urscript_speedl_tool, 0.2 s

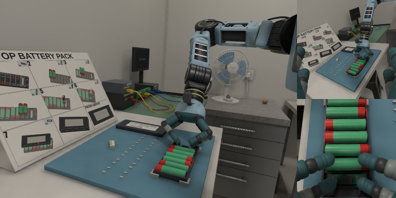R 103 243 506, -22 81 -54, -92 0 38, 26, tips 19 -21 109, 19 21 109, -19 21 109, -19 -21 109. L 172 -13 149, -29 7 95, 93 26 26, 112, tips 19 66 131, 19 -66 131, -19 -66 131, -19 66 131. Base. Camera 276, 1 22 98, 100 -4 0

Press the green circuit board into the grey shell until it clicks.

speedl(in_tool([0.013, 0.001, -0.019, 0.00, 0.00, 0.00]), a=5) # right
rq_move(194) # right
set_thumb([0.000, 0.000, 0.000]) # right
set_index([0.000, 0.000, 0.000]) # right
set_middle([0.000, 0.000, 0.000]) # right
set_ring([0.000, 0.000, 0.000]) # right
speedl(in_tool([0.000, 0.000, 0.000, 0.00, 0.00, 0.00]), a=5) # left
rq_move(0) # left
set_thumb([0.000, 0.000, 0.000]) # left
set_index([0.000, 0.000, 0.000]) # left
set_middle([0.000, 0.000, 0.000]) # left
set_ring([0.000, 0.000, 0.000]) # left
set_base([0.000, 0.000, 0.00])
